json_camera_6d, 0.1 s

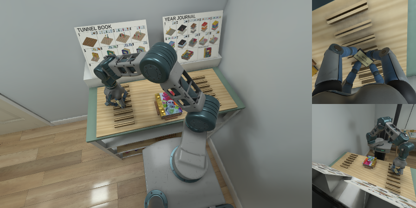R -228 -12 782, 0 53 85, -64 -66 41, 57, tips 0 -39 157, 23 0 157, 0 37 157, -25 0 157. Base. Head -10 58. Camera 739, 0 -53 -85
{"arm": {"position": [-0.228, -0.012, 0.782], "rotation": [-0.772, 0.539, -0.337, -0.636, -0.656, 0.407], "gripper": 0.057, "thumb": [0.000, -0.039, 0.157], "index": [0.023, 0.000, 0.157], "middle": [0.000, 0.037, 0.157], "ring": [-0.025, 0.000, 0.157]}, "base": [0.000, 0.000, 0.000], "head": [-0.173, 1.013]}

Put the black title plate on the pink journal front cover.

{"arm": {"position": [-0.194, -0.025, 0.771], "rotation": [-0.675, 0.628, -0.388, -0.738, -0.572, 0.358], "gripper": 0.054, "thumb": [0.000, -0.037, 0.156], "index": [0.020, 0.000, 0.156], "middle": [0.000, 0.035, 0.156], "ring": [-0.022, 0.000, 0.156]}, "base": [0.000, 0.000, 0.000], "head": [-0.173, 1.013]}
